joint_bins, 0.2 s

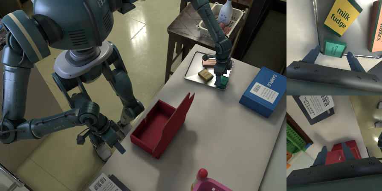R joints 30 41 -43 120 42 -88 -36, 440 -166 896, 35 16 -92, -94 5 -35, 45. L joints 52 69 -85 76 76 -46 30, 448 503 760, 20 6 -98, -28 96 0, 82. Torso joints 434. Base. Camera 796 -312 1734, -46 36 -81, 66 75 -4

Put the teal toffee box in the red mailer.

128 128 128 128 128 128 128 105 125 125 128 123 128 131 127 190 128 128 128 128
